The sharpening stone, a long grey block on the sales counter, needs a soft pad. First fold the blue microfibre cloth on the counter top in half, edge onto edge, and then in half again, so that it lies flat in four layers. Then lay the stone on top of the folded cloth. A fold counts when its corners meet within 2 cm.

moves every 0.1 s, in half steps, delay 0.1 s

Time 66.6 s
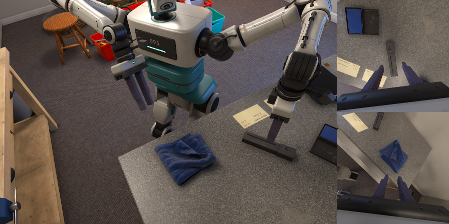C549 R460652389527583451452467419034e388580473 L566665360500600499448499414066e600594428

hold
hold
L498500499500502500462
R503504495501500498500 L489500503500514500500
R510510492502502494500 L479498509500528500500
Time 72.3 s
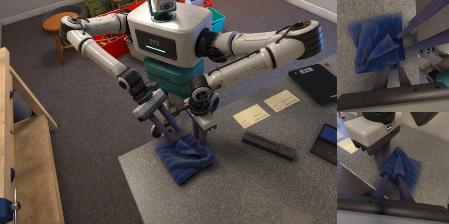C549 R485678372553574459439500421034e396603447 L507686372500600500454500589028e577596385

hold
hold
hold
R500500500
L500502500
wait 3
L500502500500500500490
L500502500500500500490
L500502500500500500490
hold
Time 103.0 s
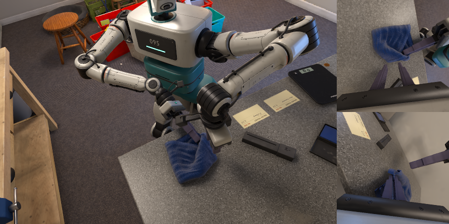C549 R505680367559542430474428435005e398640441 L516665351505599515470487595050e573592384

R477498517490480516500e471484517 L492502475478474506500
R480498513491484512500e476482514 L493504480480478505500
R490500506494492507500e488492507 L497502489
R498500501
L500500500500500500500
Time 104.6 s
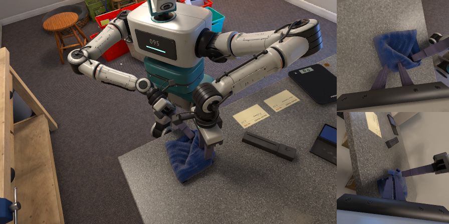C549 R501679370563542435490421439005e391636444 L510677352500600500471500596036e576595385

L500532500
L500526500
hold
hold
hold
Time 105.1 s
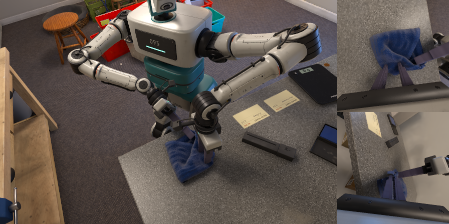C549 R501679370563542435490421439005e391636444 L510684352500600500470500596036e575596383

hold
hold
hold
L502506499
hold
L502506501500500500464
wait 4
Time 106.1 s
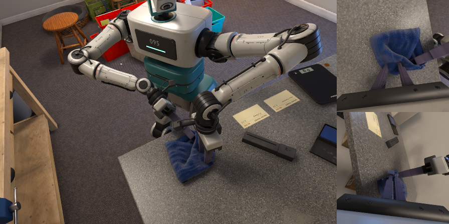C549 R501679370563542435490421439005e391636444 L510684352499600500471500596036e576597383

L501506498
hold
R500500500
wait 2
R492490498505502495500 L499490498501506498500
R485482496509504490500 L495476495501510498500
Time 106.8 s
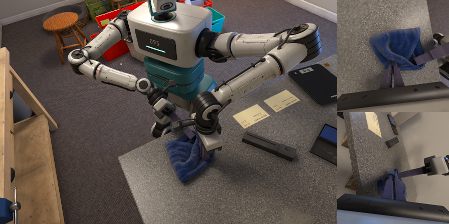C549 R501679370563542435490421439005e391636444 L510684352499600500471500596007e575597383

R478476496509506488500 L490466491498512499500
R476476496511508489500 L484462490498514501500
R475478493514510485500 L482464489500516500500
R473478491517512482500 L481468487500520500500
R470478490520514480500 L477470484498522499500
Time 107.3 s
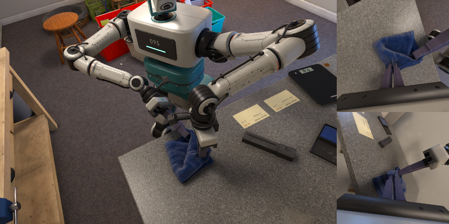C549 R495673369563542435477430432005e387633447 L506676350500600500482500598007e572593383

R468478489520516478500 L474468483498524499500
R464476488521518477500e481486516 L470468482500526500500e483490493
R460476485520516478500e481480518 L468468479500526500500e465484491
R462478486520514480500e483482516 L470470480498522499500
R467480491517514482500e483486516 L475472483498520499500
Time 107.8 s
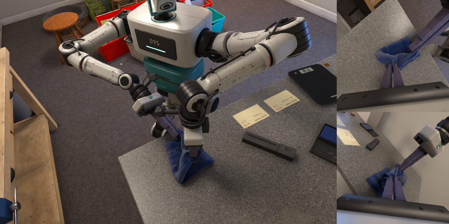C549 R486667365562542434454451426005e382629451 L498667346499600501505499600006e564589381

R481488495509508490500 L487484488498512499500
R494498498503502497500
R498502501
hold
hold
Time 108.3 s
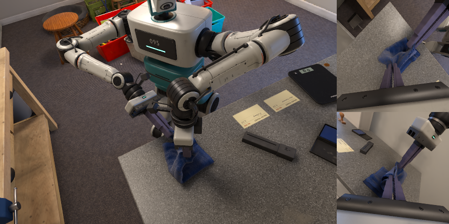C549 R482664363561542433445462426005e380627453 L495663344499600501513499599006e560587380

R486494496505504497500 L494496492
R474488489509508490500 L481492485
R465482483512512487500 L472490482
R458480479515514483500 L466490481e464502486
R454480478517514482500 L464490478e464510480
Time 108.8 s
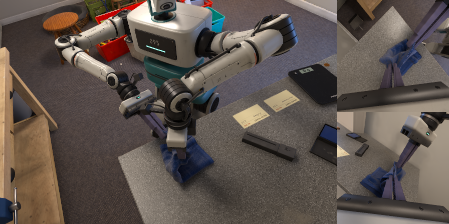C549 R476661360560542432437472427005e379625454 L489661341500600501513499599006e555586379

R452486477517514482500 L462492478e461508482
R452494477517514482500 L462496478e461510483
R450502477518514480500 L462502480e463516482
R451508475516514479500 L464506480e463512484
R452514477515512481500 L468508481
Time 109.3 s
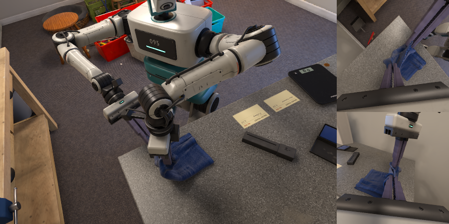C549 R465659354559542432426495433005e377622457 L479659337499600501513499599006e545589374

R458516480514510485500 L471508484
R465514484511508489500 L476508488
R480510491506506493500
L499502496
R496502501
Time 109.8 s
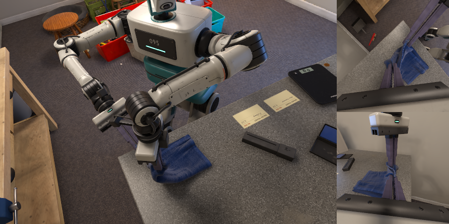C549 R456662349559542431421513440005e375629459 L472661333499600501513500599006e537590372

R496502501
hold
hold
Re499484502
Re504458499
Re509446496
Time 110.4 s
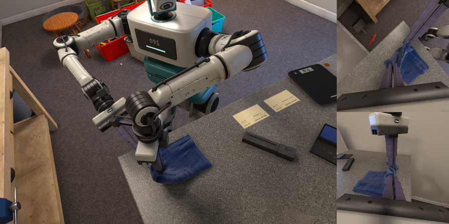C549 R456662350559542431421513440005e375627459 L472661333499600500513500599006e537590372

Re511448497
Re511456499
Re511464499
Re511468499
Re508472500
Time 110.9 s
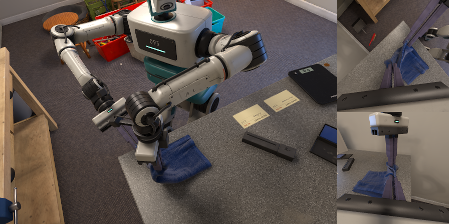C549 R456662349559542431421513440005e378615458 L472661333499600500513500599006e537591372

Re509478498
Re509480498
hold
Re506484500
hold
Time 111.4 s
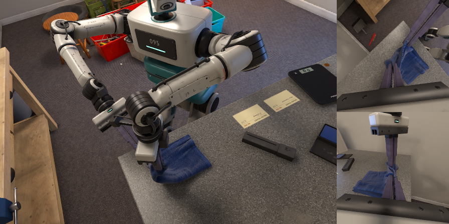C549 R456662350559542431421513440005e380610458 L472661333499600500513500599006e536591372

Re509484498
hold
Re508484500
hold
Re509484498
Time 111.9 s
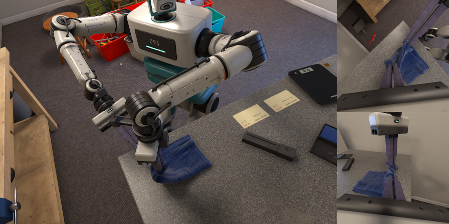C549 R456662349559542431421513440005e382606457 L472661333499600500513500599006e537591372

hold
Re511484499
hold
R501500502497500503500e508486500 L508500500
R516502510491500510500 L517498505
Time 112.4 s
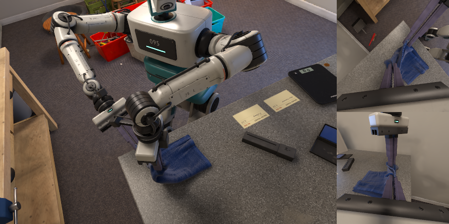C549 R456662349559542431421512440005e384602457 L472661333499600500513500599006e536591372

R532500519485500517500 L531496508
R543500526481498524500 L540496515
R548502529478498527500 L543498518
R550506530478498527500 L547504519
R549508527478498527500 L549508519
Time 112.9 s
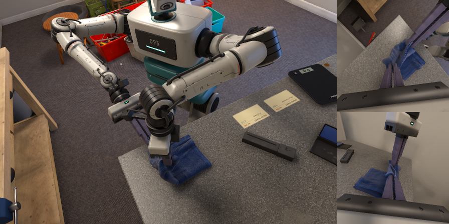C549 R467662355551541425422487439005e382607456 L481660337499600500513500599006e545590374

R551510526480498530500 L549510519
R551514526480498530500 L548514521501502498500
R549520525482498530495 L546522521501508498500
R544524522484498529500 L543526518501512498500
R537528518484498529500 L540530515500516500500
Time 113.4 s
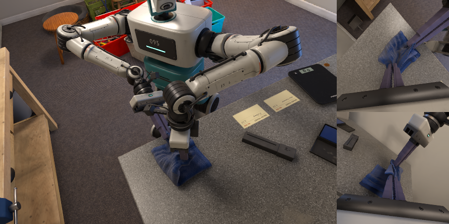C549 R480666362541540418431455444004e388611449 L493665343499600500517500599006e559593376

R531530515484498531500 L535534516498518499500
R527532515484496531500 L530536512499518498500
R523532514486496529500 L527536509501514498500
R520534511490498530500 L523538508
R518534509490500530500 L521538508
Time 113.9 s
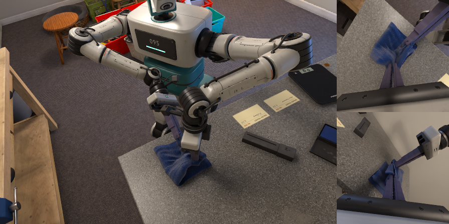C549 R489674366533537413449430450003e402612441 L502674347500600501530499595006e569599378

R514532510490498528500 L517534507498502499500
R510526509494498523500e533510486 L514528504
R505514503497500512500e515514491 L508516502
R500506500499500504500e505506497
hold
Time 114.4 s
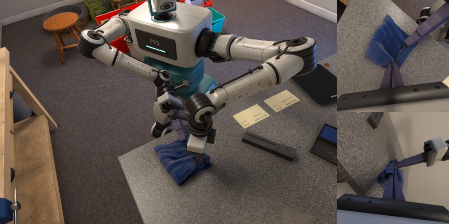C549 R492680368527537411464418455003e413613436 L505681348500600500531500595006e573603378

hold
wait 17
R498502501497496512516e498508499
R498502501491492520500e494514498
R499500502490490522500e494516498
R499500502490492522500e494514498
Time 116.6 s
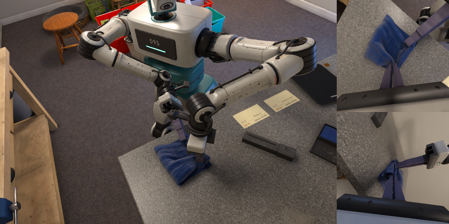C549 R492680368527536410472414457003e412614436 L505681348500600500531500595006e573603378

R500500500494496513500
R500502500499498504500
hold
hold
hold
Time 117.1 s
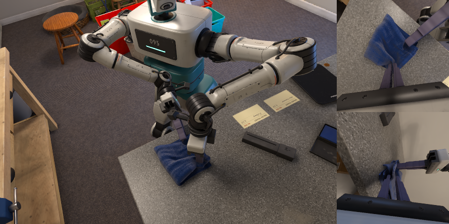C549 R492680368527534410483410460019e412616436 L505681348500600500530500595006e573603378

hold
R501500498500500500481
hold
R500500500
hold
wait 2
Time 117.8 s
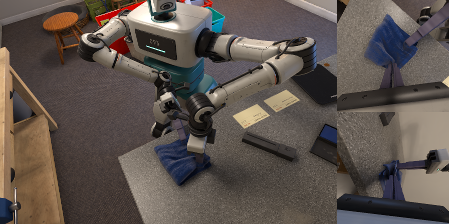C549 R492680368527534410483410460002e412616436 L505681348500600500530500595006e573603378

R504498501499500502500
R511492505498498501500
R516490508497494505500
R518494509493486513500
R520498509490480516500
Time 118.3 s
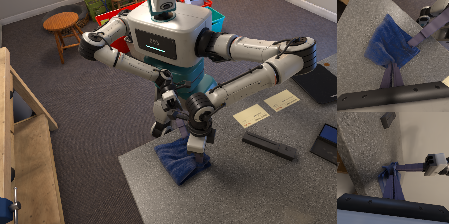C549 R495679369529533410487408462002e413615435 L505681348500600500530500595006e573603378

R520500509489480518500
R516500508492486514500
hold
R502500501499498502500
hold
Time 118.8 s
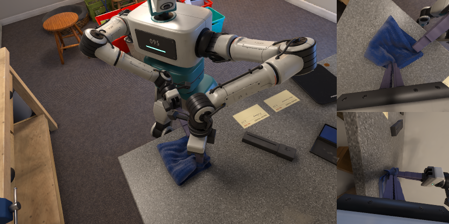C549 R499679371536531412502405468002e415612436 L505681348500600500530500595006e573603378

hold
R504500501
R508502502
R512502501e499516496
R512500501500500500511e493522496
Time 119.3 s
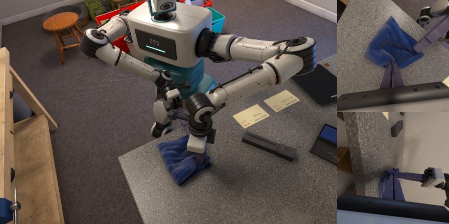C549 R500679371536531412502405468002e416612435 L505681348500600500530500595006e573603378

Re494512498
hold
hold
hold
hold
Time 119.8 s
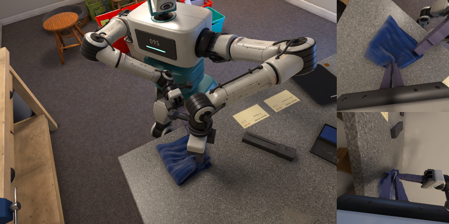C549 R501679371536531412502405468013e415615435 L505681348500600500530500595006e573603378

R500500500500498500509
R498502501505494505500
R495502505508490510512
R493504502510490511500
R495506497510490511500
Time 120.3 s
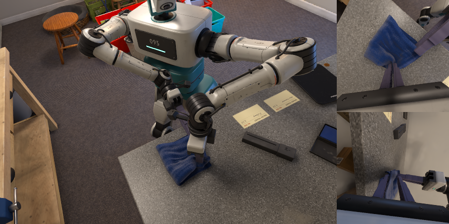C549 R500679372539536415509407464034e414611436 L505681348500600500530500595006e573603378

R498504493508492508500
R499506496506494508500
R499502498505496505500
hold
R500500500
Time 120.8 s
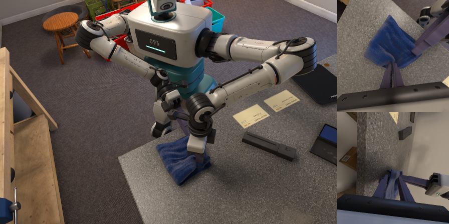C549 R500680371541544420517410459034e414605438 L505681348500600500530500595006e573603378

hold
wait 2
Re492512498
Re476532496
Re468546496
Re468550498
